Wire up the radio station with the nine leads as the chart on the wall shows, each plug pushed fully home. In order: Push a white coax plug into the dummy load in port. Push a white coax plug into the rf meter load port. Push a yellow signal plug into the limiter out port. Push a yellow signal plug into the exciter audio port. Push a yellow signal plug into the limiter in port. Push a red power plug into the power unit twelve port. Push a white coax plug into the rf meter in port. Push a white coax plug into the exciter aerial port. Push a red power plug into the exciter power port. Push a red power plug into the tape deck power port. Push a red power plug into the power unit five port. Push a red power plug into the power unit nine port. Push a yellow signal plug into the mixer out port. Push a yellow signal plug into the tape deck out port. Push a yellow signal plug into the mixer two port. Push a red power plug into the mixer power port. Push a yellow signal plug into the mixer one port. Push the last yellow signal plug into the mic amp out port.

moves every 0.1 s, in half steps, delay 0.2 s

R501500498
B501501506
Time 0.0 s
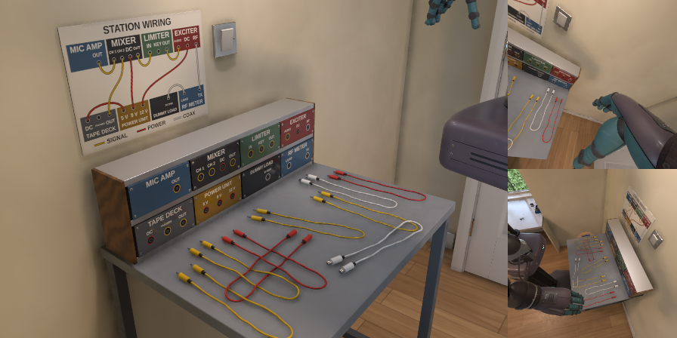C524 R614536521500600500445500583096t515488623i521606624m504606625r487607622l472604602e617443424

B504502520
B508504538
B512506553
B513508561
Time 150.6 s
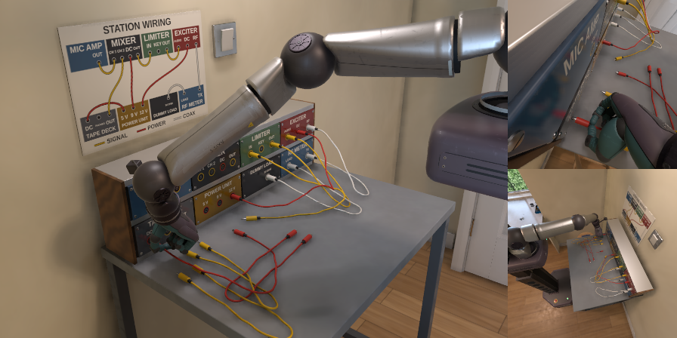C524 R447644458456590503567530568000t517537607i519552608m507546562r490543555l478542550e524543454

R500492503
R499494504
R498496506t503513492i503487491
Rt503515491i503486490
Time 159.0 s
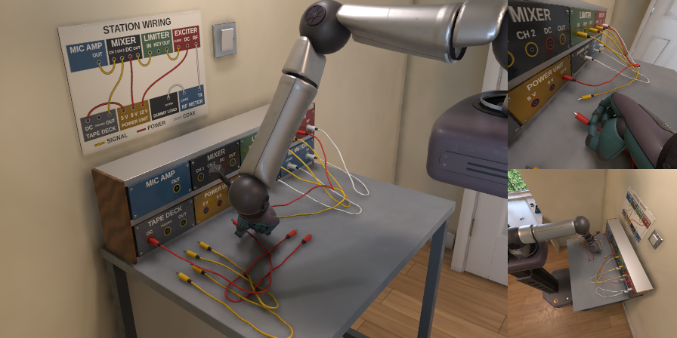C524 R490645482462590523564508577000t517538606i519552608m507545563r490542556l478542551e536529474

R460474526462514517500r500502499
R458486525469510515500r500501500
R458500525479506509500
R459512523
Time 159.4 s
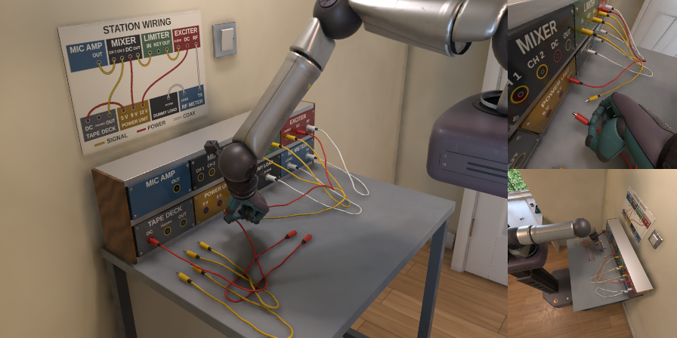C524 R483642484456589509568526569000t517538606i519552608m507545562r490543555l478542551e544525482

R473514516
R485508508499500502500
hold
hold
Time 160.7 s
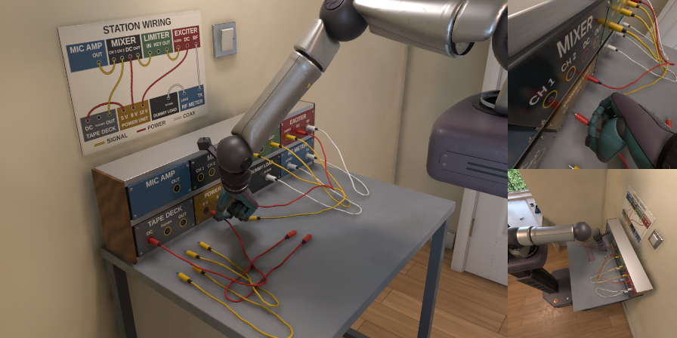C524 R478644488453588496552532579000t517538606i519552608m507545562r490543556l478542551e546526484

R503500500500498500500
hold
hold
R503498500
R502498501
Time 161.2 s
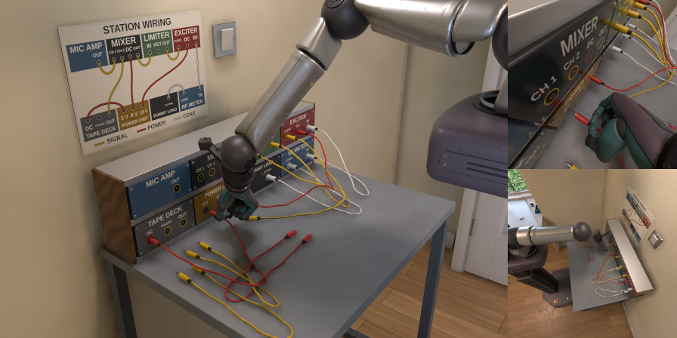C524 R478644488453588495551532580000t517538606i519552608m507545562r490543556l478542551e547526485

R497496503500498500500
R495496506
R494498508
R495498506
R495498506
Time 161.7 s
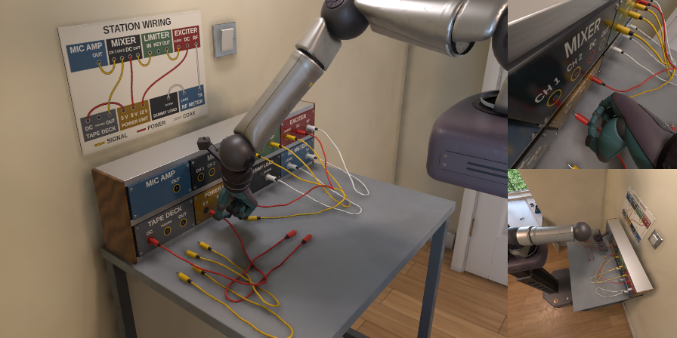C524 R477644489453588495550531581000t517538606i519552608m507545562r490543556l478542551e547526485

R495498506
R496498505
R499498504
R500496503
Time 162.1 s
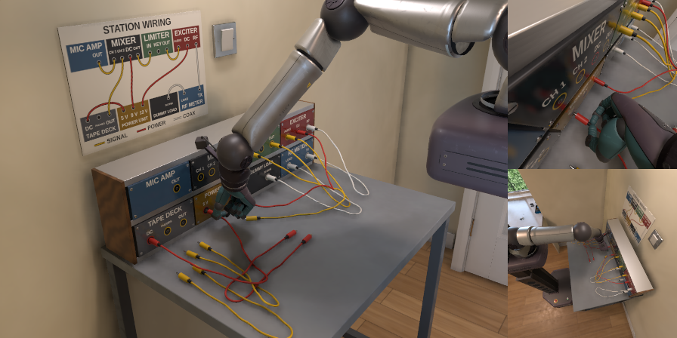C524 R476644490453588495550532581000t517538606i519552608m507545562r490543556l478542551e546527485

R500496503
R499496504
R498496506t502512494i502489493m500500501
Rt503514492i503487491
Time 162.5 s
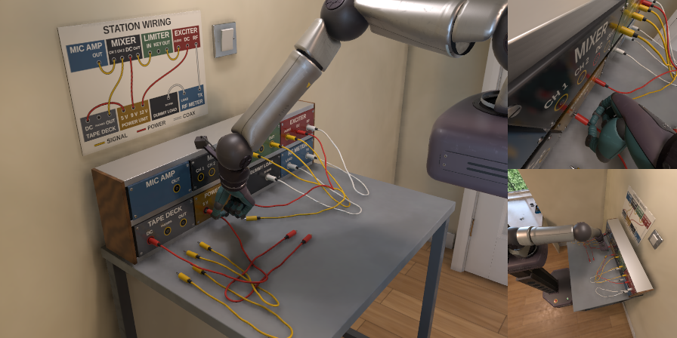C524 R475644490453588495550531581000t517538606i519552608m507545562r490543556l478542551e546527485

Rt503516490i503485489
Rt503518489i503483487
Rt504520488i504482486
Rt504521486i505480484
Rt504522485i505479483
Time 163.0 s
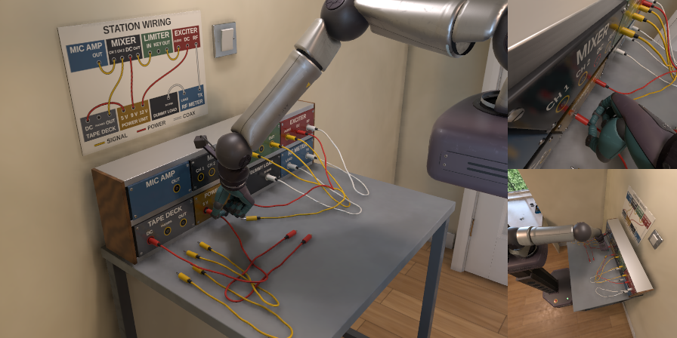C524 R475644490453588495550531581000t517538606i519552608m507545563r490543556l478542551e546527485

R495496506
R489494509
R485492511
R486492514
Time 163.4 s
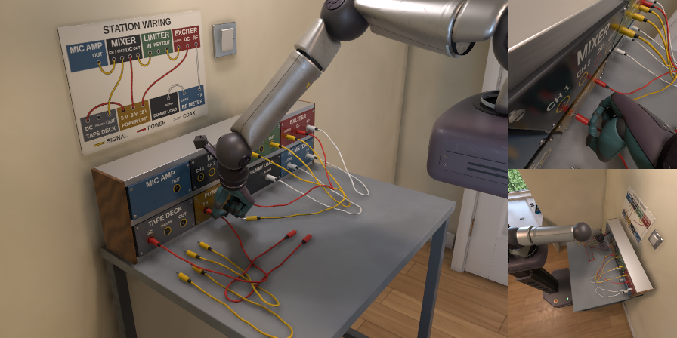C524 R475643490453588495550532581000t516539606i519552608m507545563r490543556l478542551e546527484

R484492515
R486494514
R486492514
hold
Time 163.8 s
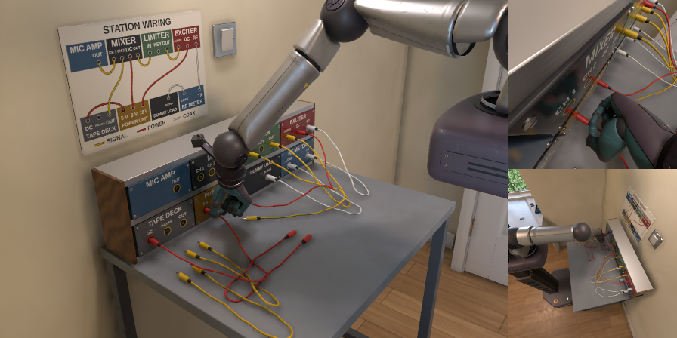C524 R474643491453588494550532580000t515539606i519553609m507545563r490543556l478542551e546527484

hold
R494496508
R499498504t505517489i504484487m500500502r500499502l500499501
R500498503t503504497i501498495m500498506r500498506l501499503
Rt502495500i499508499m500497508r500498509l501498507
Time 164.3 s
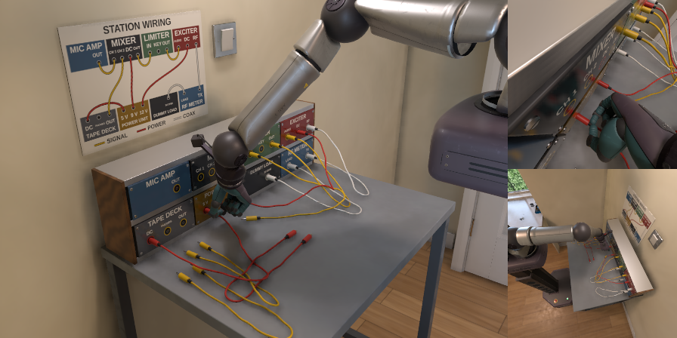C524 R474643491453588495550532580000t515539606i519553609m507545563r490543556l478542551e546527484

Rt502493501i499510500m499499508l500499504
Rt503493502i499509501l500499502
Ri499504500m500501503r500500502l500500502
R505494497t500499500m500500502
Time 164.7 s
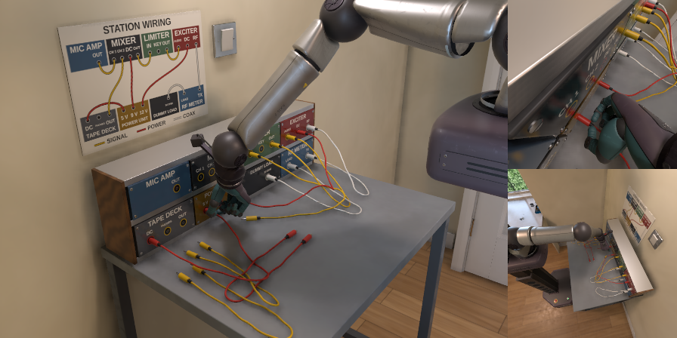C524 R473643492453588495550531581005t517533606i518562608m506543572r490540565l478540556e546527484

R515478497i500499500
R528460495500502500500m500500501l500500501e521470515
R543448487501510498500
R554446477503518497500
